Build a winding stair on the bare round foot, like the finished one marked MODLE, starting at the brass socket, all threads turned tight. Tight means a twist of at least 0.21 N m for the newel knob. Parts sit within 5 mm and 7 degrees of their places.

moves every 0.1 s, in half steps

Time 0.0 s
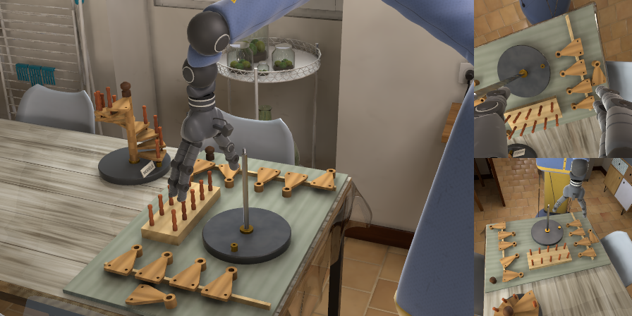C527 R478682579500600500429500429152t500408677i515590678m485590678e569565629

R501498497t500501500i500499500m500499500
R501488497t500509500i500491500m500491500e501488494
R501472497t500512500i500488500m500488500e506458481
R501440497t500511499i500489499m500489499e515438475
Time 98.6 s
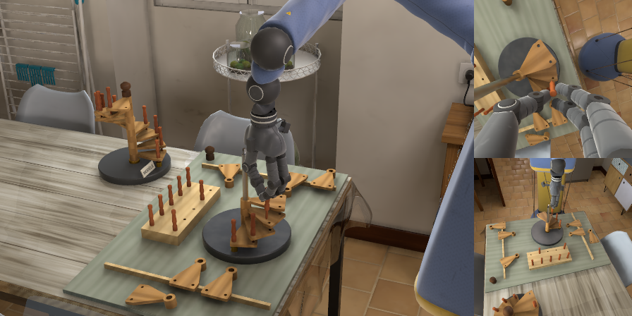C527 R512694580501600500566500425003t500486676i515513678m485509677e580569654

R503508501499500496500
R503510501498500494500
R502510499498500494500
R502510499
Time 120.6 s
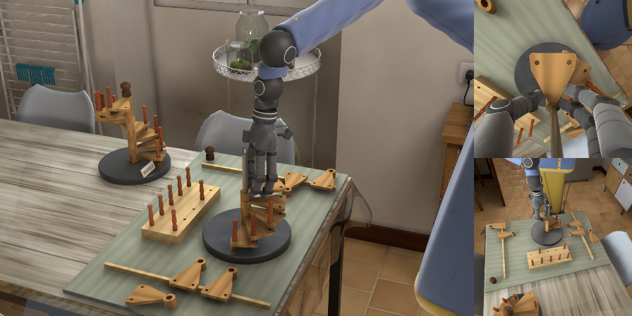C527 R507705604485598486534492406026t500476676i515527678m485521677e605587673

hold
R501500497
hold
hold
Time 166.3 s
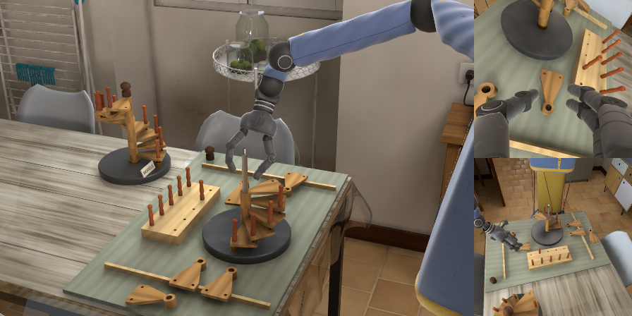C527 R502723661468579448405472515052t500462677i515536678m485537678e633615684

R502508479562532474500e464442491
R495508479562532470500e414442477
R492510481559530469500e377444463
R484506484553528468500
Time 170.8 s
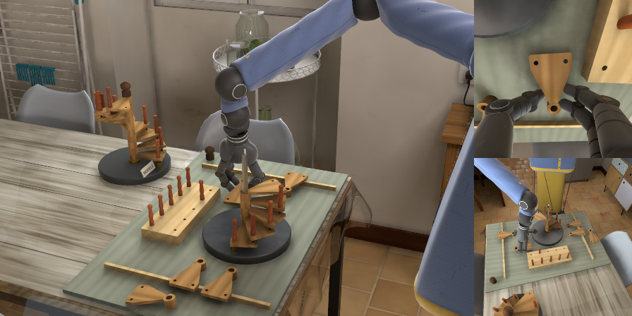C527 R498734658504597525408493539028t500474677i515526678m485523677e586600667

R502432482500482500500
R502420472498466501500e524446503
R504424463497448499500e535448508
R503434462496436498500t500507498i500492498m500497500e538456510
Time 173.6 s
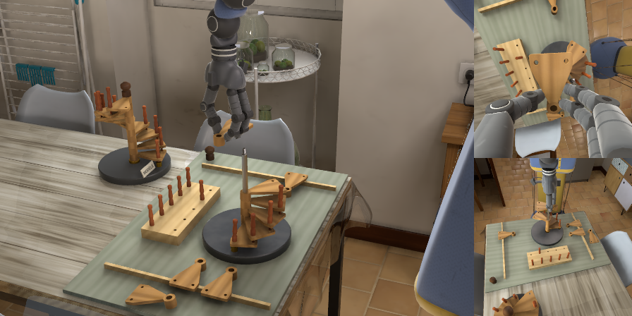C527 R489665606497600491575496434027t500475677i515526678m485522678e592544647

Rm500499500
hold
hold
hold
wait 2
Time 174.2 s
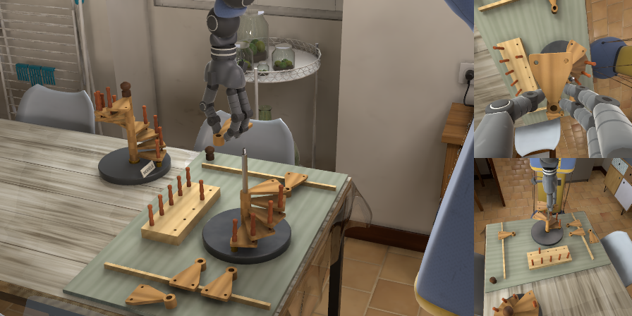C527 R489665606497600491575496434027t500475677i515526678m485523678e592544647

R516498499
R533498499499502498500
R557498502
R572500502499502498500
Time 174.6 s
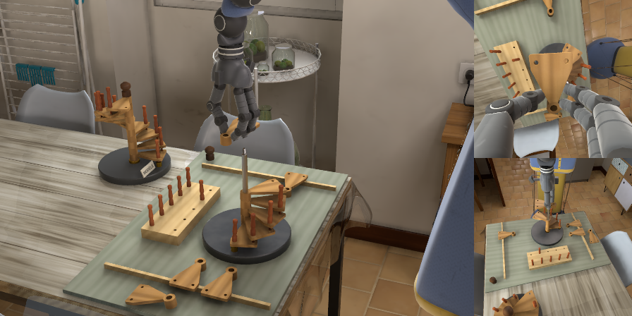C527 R495665606498600490574495433027t500475677i515526678m485523678e597544650

R562510501e543506527
R537520501499502498500i500492498e520510518
R514528500
R503528498
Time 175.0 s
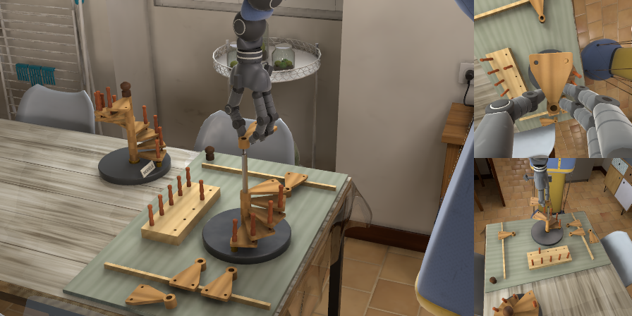C527 R505668607498599490574495433027t500475677i515526678m485523678e603546654

R501524497
R501516497
R502510496
R502508496
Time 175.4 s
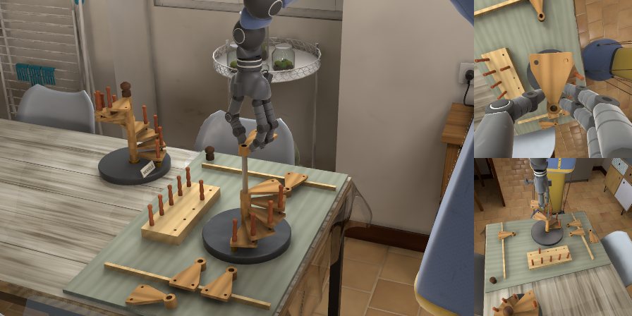C527 R505673607498599490574494433027t500475677i515526678m485523678e602548655

R501504497
hold
hold
hold
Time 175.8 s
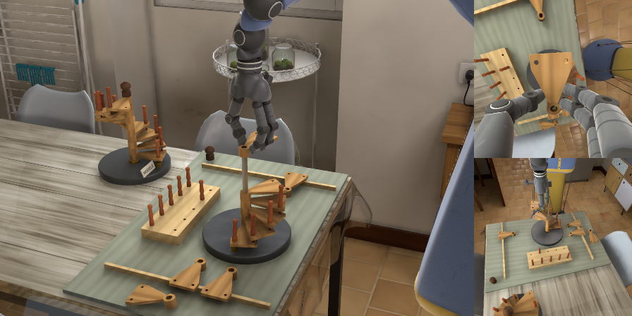C527 R505674607498599490574494433028t500475677i515526678m485523678e601549655

R499496496506500498500t500509497i500489497m500496499
R498496494511500495500t500511496i500488496m500495498
R498504494m500494498
R499518496503500498500t500510497m500496499
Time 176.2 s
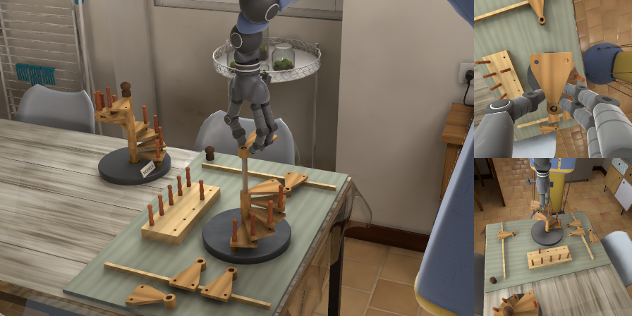C527 R504674606501600494573496432026t500475676i515526678m485522678e598547652

R502534499502500499500e485518503
R502548499e482526505
R501562497e478538510
R501572497t500511496i500488496m500495498e476546514
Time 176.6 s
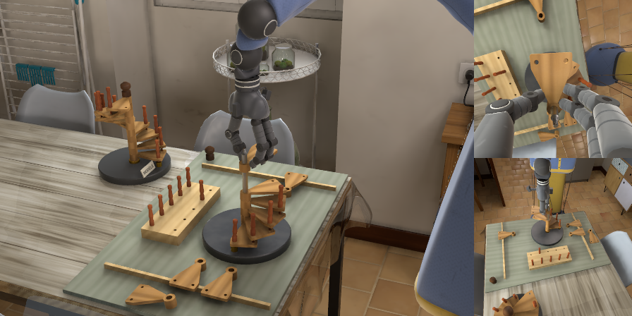C527 R504686607501600495574495432027t500475676i515526678m485522678e594552653

R501574497t500510497i500489497m500496499e476548514
R501564497t500511497i500488497m500495499e479544512
R502546496t500512496i500486496m500494499e485534510
R502526496t500511496i500487496m500495498e492518506
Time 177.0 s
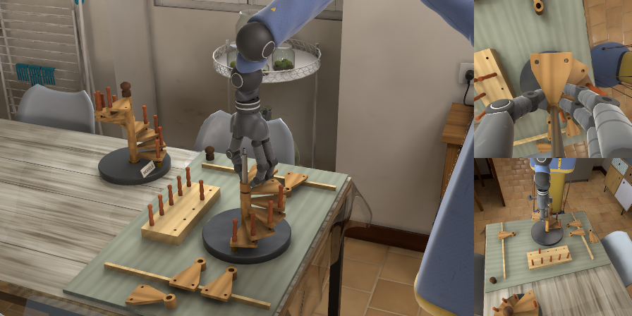C527 R505699606501600494573495432026t500476676i515526678m485522678e589560655

Rt500509497i500488496m500496499e495512503
R501500497
hold
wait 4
Rt500505499i500494499m500498500
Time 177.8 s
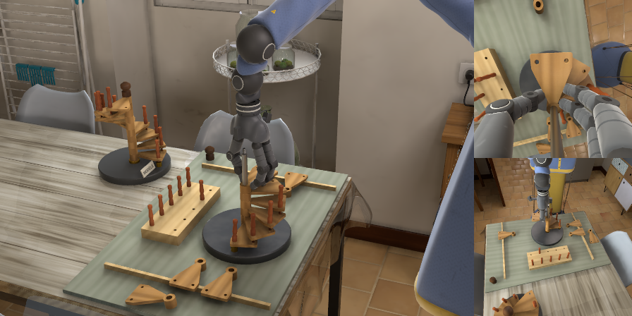C527 R505700606501600495573496432026t500475676i515526678m485522678e589561656

Rt500501500i500499500m500499500
Rt500499500i500501500m500502500
Rt500497500i500503500m500503500
Rt500496500i500503500m500504500
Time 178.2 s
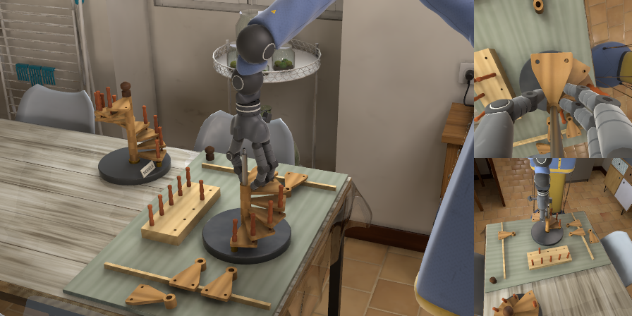C527 R505700606501600495573496432030t500473677i515528679m485524678e589561656

Rt500495500i500504500m500506500
Ri500502500
Ri500500499
hold
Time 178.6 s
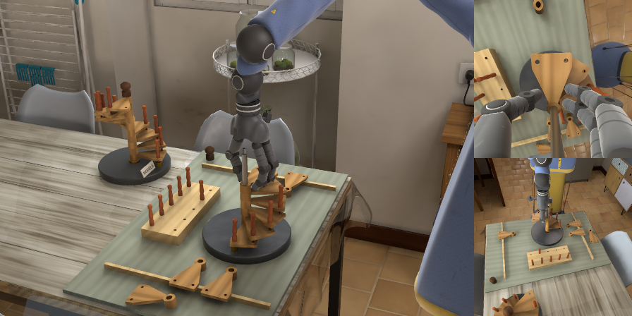C527 R505700606501600495573496432039t500468677i515530678m485530678e589561656

hold
R501490497
R501478497
R501464497
R500454500
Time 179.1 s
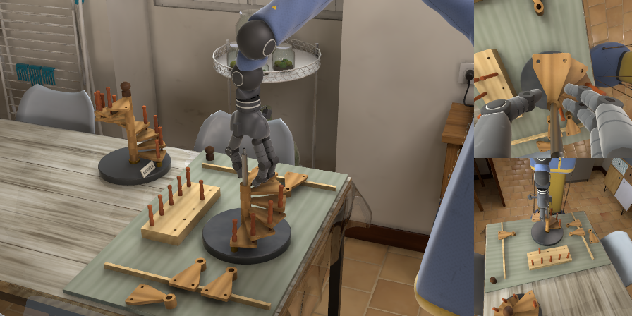C527 R505696607501600495573496432039t500468677i515530678m485530678e590559655

R499456513
R497468534e519484504
R482484559500498500500e511494502
R461500578503496501500e493508500
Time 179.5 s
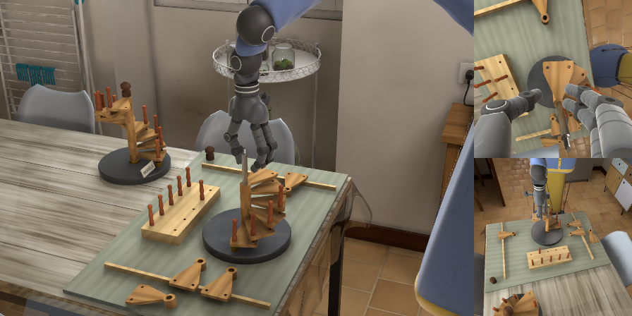C527 R503689614501600495574496433039t500468677i515530678m485530678e594555655

R435518581504496499500e465522492
R412526573506494501500
R398538560506494501500e429564488
R398548546507494503500e421576484
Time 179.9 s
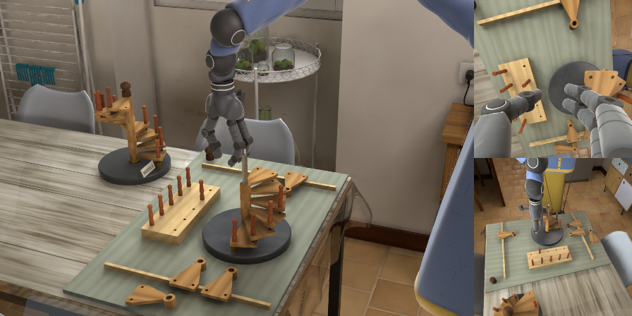C527 R486695630501600497576497436039t500468677i515530678m485530678e583562653

R411558532507494503500
R430560519
R455554509505498504500
R477544501
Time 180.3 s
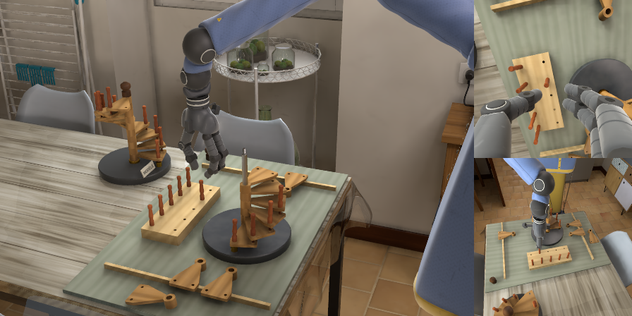C527 R472707636501600499578498438039t500468677i515530678m485530678e570574649

R491532497
R498518497
R499508496
R499502496
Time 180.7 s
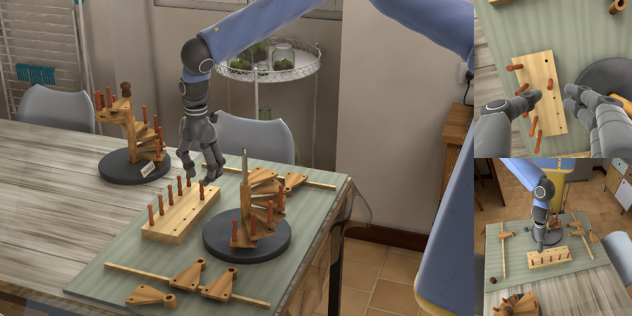C527 R470713636500600500578500438039t500468677i515530678m485530678e569577649

hold
R501498497
hold
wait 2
R497502502t500506500i500493500m500495500
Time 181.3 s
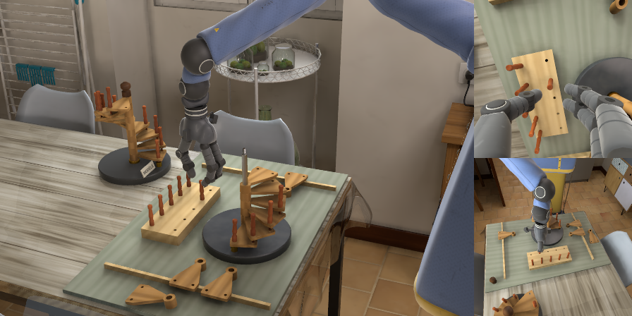C527 R470713636500600500578500438039t500468677i515530678m485530678e569577649

R493510505i500490500e489528502
R493520505t500506500i500495500m500495500e492546510
R497526502t500506500i500495500m500495500e491544508
R500526500m500495500
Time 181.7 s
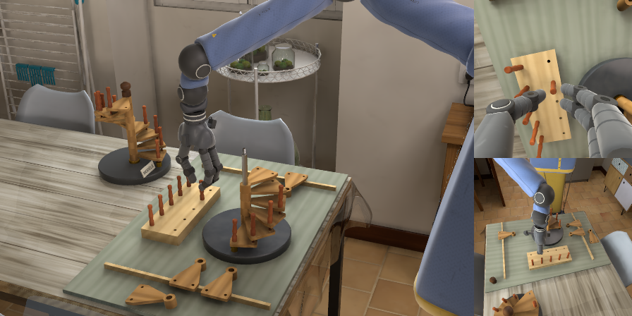C527 R469718638500600500578500438024t500477677i515522678m485523678e568584650

R501516497t500503499i500498500m500498500
R502508496t500507498i500494499m500495499
Rt500501500i500499500m500499500
R501498497m500499500
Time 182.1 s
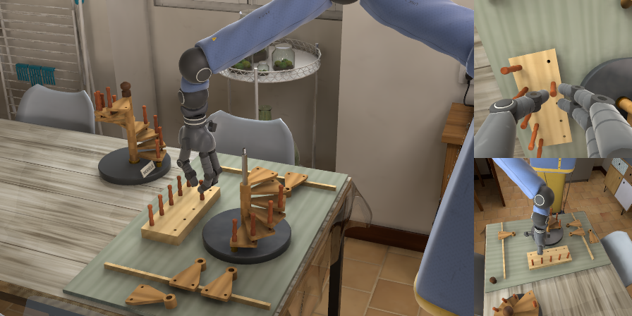C527 R469720638500600500578500438017t500480676i515519678m485520678e567585651

Rt500497501
Rt500504500i500497500m500496500
Ri500496500
Rt500505500i500496500m500495500
Rt500505500i500496500m500495500
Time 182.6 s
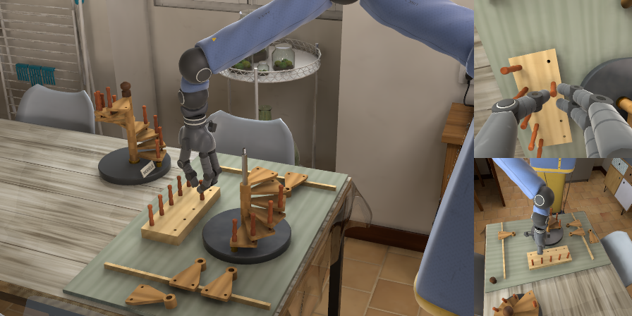C527 R469720638500600500578500438010t500484676i515516678m485516678e567585651

Rt500504500i500496500m500496500
Rt500505500i500496500m500495500
Rt500499500i500501500m500495500
Rm500495500
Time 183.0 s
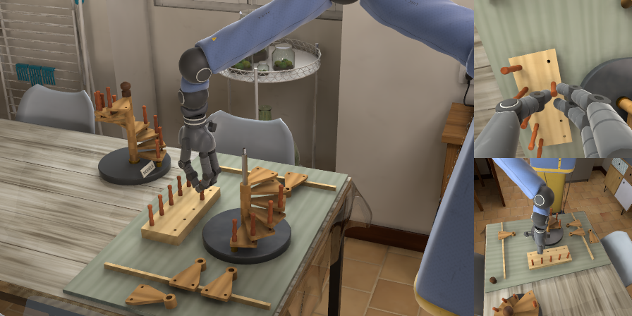C527 R469720638500600500578500438004t500487677i515515679m485511678e567585651

Rt500502499i500498499m500500499
Rt500506498i500495499m500499499
R501494497
R501484497
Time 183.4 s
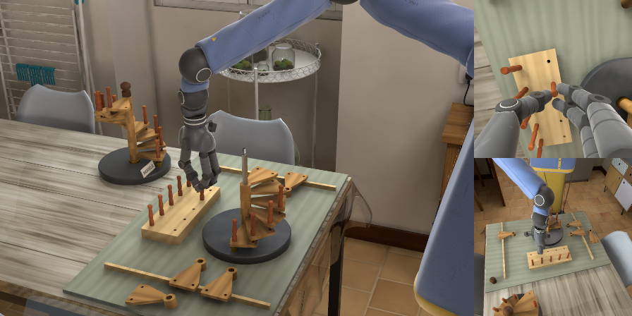C527 R469720638500600500578500438002t500488676i515515678m485509677e567585651

R501468497i500495498
R501450497
R504438495
R518418488500498500500
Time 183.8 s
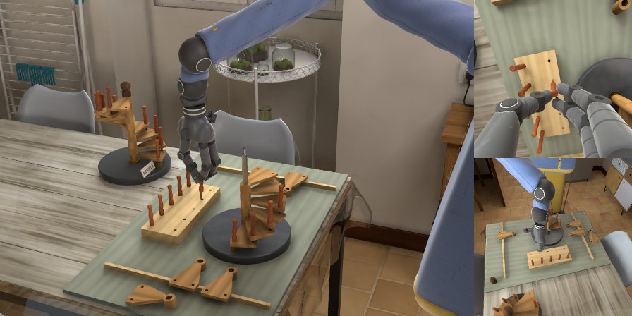C527 R469711637500600500578500438001t500488676i515515678m485509677e569580650

R536402478500496500500
R558394465499494498500e549430508
R576396452499492498500
R590404443501490497500
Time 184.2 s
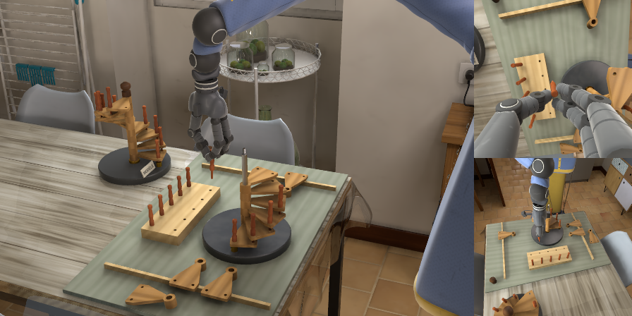C527 R480690631499600500581501441001t500488676i515515678m485508677e581565653

R596416439501490497500
R602432433499488498500e569450516
R604450429498490497500e566460515
R609470425498490497500e557474516
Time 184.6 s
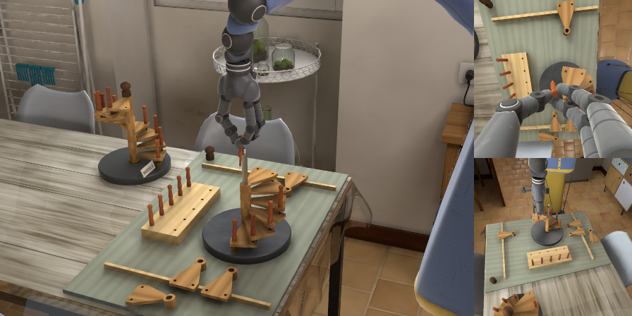C527 R498677619498600501585502447001t500488676i515515678m485508677e597554656

R606490425498490497500e547492519
R587512433498492497500e529504517
R566530447e511516512
R539534466
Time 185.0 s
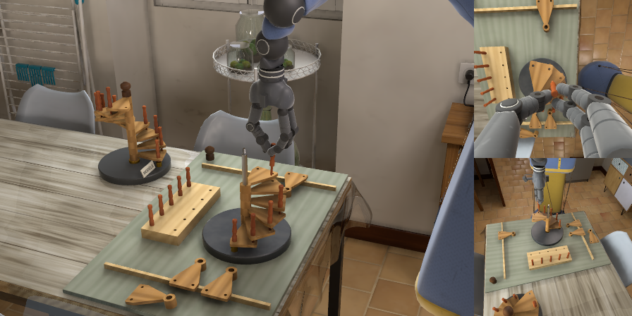C527 R519678604499600501588501452001t500488676i515515678m485508677e604552659

R522530480
R511520488499498498500
R505510494
hold
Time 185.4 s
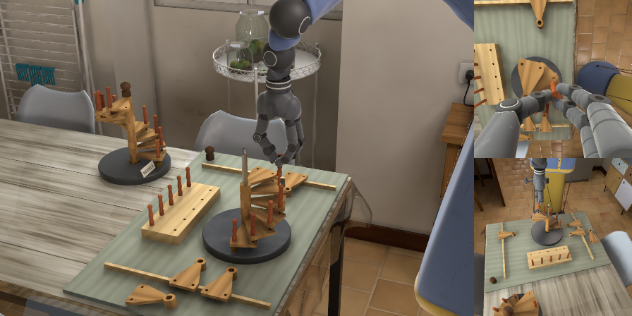C527 R522683602500600500588500453001t500488676i515515678m485508677e603555660

hold
hold
R499498496
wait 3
R502500499502500499500
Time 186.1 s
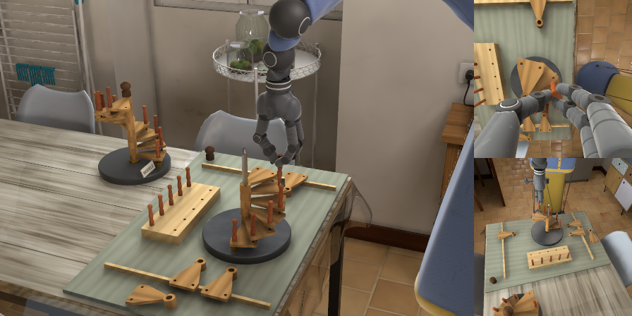C527 R522683601500600500588500453001t500488676i515515678m485508677e603555660

R500504500502500496500
R500508500501500494500
R500508500500500493500
R501508502
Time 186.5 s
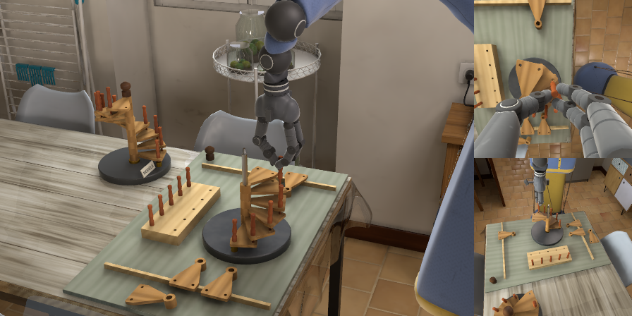C527 R522684602503600500588498453001t500488676i515515678m485508677e601556659

R500510500501500497500
R502510499
R502510499t500503499i500494498
R500510500
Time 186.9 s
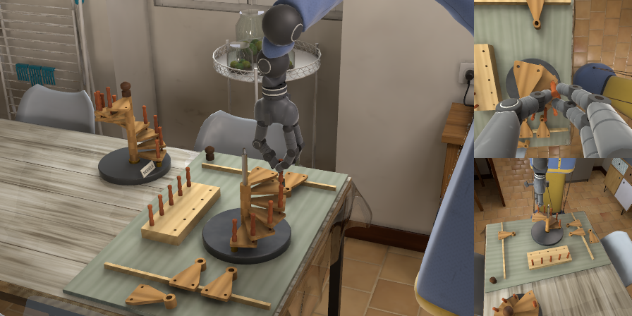C527 R522687602505600500588496453001t500488676i515515678m485508677e599558659

R500510500
R500508500
R500508500
R499506498
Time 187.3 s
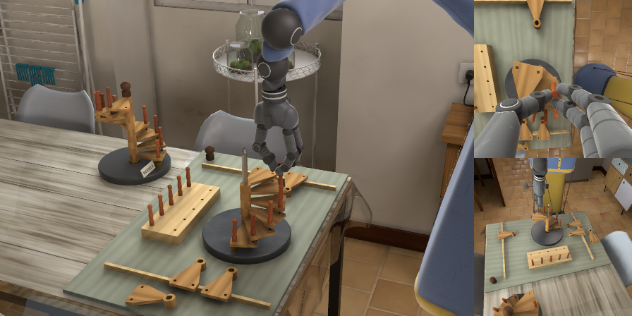C527 R522689603505600500588496453001t500488676i515515678m485508677e599559660

hold
hold
hold
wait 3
R502500496503500501500
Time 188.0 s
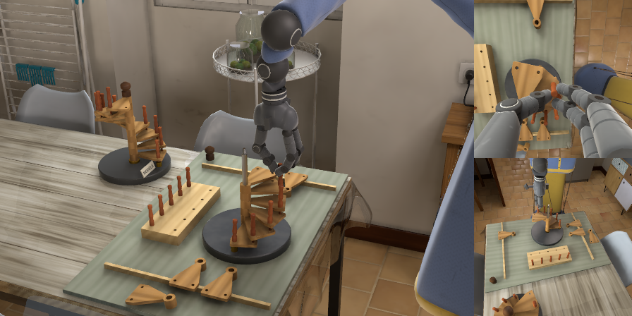C527 R522690603505600500588496453001t500488676i515515678m485508677e599560660

R504502492509500503500
R505504489513500505500
hold
hold
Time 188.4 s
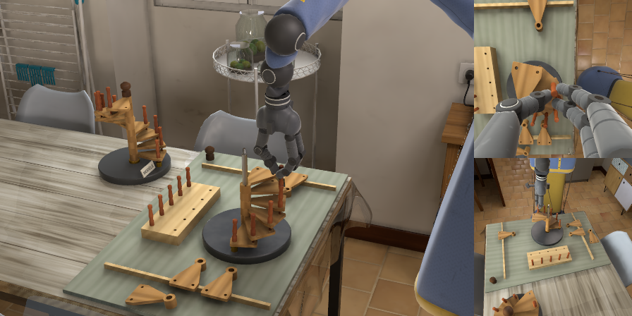C527 R522691602503600506588501453001t500488676i515515678m485508677e596558658

R501498497
R501502497
R499506496e494502499
R499506498499500498500
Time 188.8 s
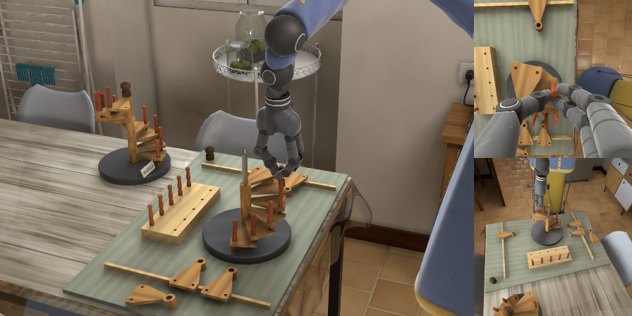C527 R522692602503600506588501453001t500488676i515515678m485508677e596558658

R498504504494500499500
R499504506492500498500
hold
hold
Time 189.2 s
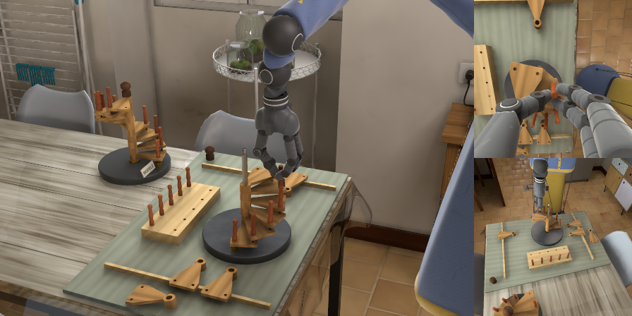C527 R522693603504600502588498453001t500488676i515515678m485508677e597560660

R499498496
hold
hold
hold
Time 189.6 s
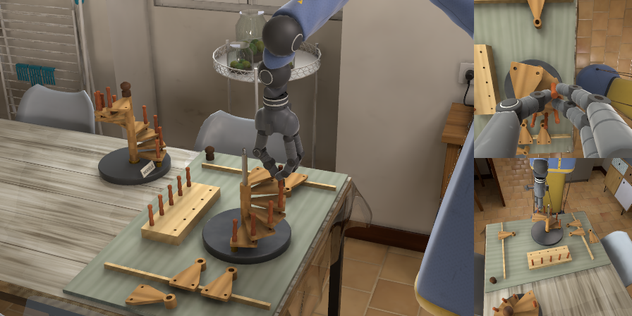C527 R522693603504600502588498453001t500488676i515515678m485508677e597560660

R501490497
R501482497
R501476497
R501474497
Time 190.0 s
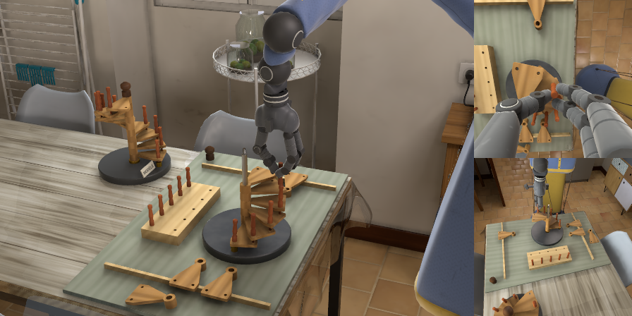C527 R522690603503600502588498453001t500488676i515515678m485508677e598559660

R501474497
R499474496
R497478492501500497500
R496482491
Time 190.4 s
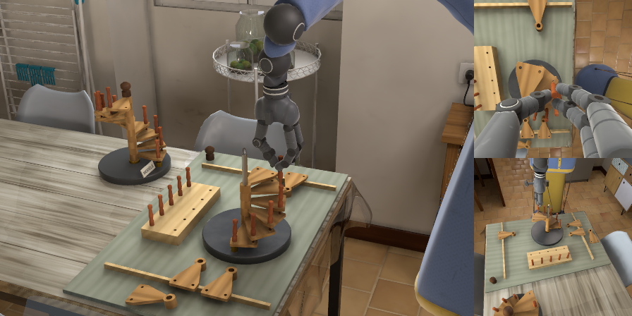C527 R522685603504600502588498453001t500488676i515515678m485508677e599556659

R499490491502500499500
hold
R501498497
hold
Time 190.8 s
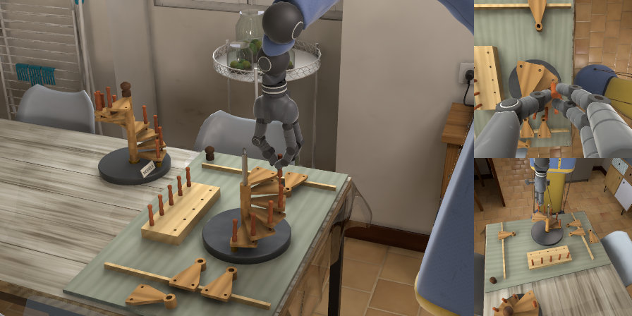C527 R522684602504600503588498453001t500488676i515515678m485508677e599555658

hold
R499498496
hold
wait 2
R502500499
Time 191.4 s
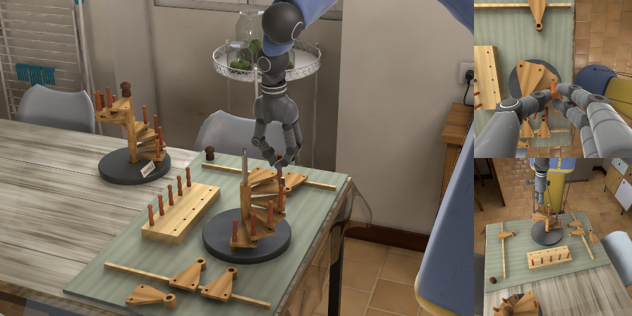C527 R521684602504600503588497453001t500488676i515515678m485508677e598555658

R502504499
R503508501
R503508501
R503508501
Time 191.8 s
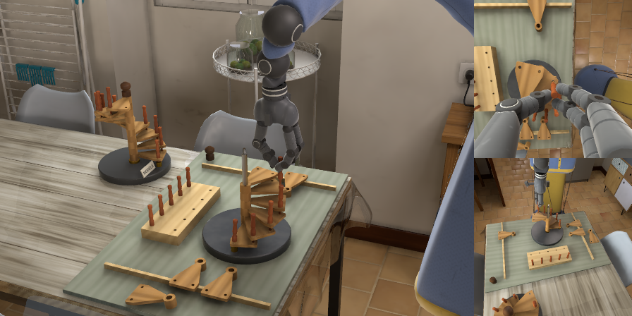C527 R522686603504600503588497453001t500488676i515515678m485508677e598557658

R502508499
R502510499e499506503
R501510497
R501508497
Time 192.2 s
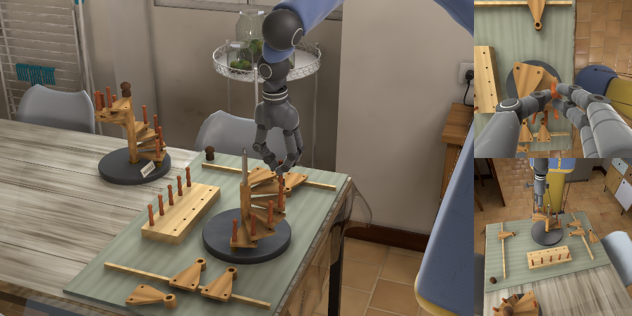C527 R522689603504600503588497453001t500488676i515515678m485508677e598557659

R501508497
R501510497
R501510497
R501510497
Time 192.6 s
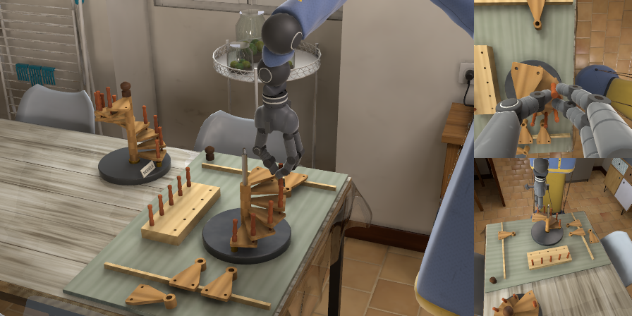C527 R522692603504600503588497453001t500488676i515515678m485508677e597559659

R501508497
R501510497
R501510497
R501496497
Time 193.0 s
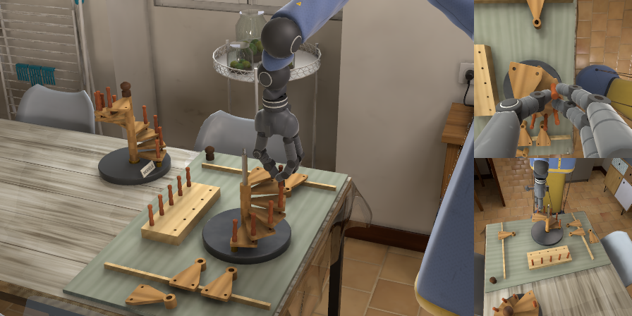C527 R522694603505600503588497453001t500488676i515514678m485508677e596561659

hold
hold
hold
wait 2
R501494497
